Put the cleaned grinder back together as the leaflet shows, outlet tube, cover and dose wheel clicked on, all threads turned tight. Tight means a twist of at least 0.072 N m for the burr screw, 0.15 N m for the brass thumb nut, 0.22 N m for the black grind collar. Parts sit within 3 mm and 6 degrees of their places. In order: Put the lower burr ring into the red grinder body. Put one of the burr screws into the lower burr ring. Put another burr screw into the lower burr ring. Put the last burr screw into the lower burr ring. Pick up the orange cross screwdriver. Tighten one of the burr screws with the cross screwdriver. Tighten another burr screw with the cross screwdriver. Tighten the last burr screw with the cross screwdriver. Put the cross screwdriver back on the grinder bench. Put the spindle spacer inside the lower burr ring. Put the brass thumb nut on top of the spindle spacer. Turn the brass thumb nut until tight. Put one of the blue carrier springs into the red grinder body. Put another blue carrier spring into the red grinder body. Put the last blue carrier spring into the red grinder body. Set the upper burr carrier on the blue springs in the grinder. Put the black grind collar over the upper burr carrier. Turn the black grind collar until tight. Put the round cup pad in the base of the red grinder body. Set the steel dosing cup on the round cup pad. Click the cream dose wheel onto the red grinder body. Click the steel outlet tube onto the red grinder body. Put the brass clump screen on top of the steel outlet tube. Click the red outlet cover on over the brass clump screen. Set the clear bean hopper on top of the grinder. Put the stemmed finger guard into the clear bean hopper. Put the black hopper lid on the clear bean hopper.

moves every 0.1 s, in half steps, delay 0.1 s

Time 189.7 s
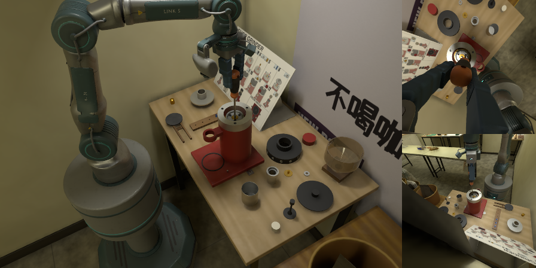C547 R505654444501600499430500429031e410588430

R496506507500548500500
R494504514501592501500
R498500519502620501500
R501500519503624499500
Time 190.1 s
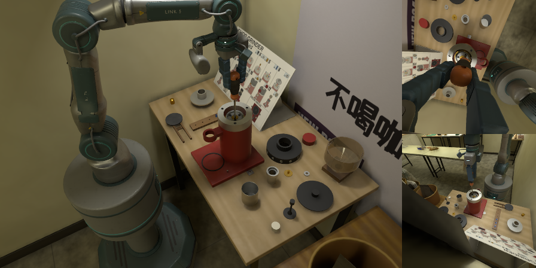C547 R504655445500600499407500463031e411588431

R505500518502626501500
R509500514502626500500
R512500512502626500500
R514500507502626499500
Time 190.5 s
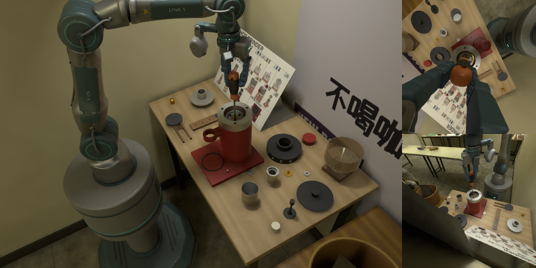C547 R506655449499600499417500557031e414589432

R515500504502626499500
R516500501501626499500
R514500496501626498500
R513500492501626498500
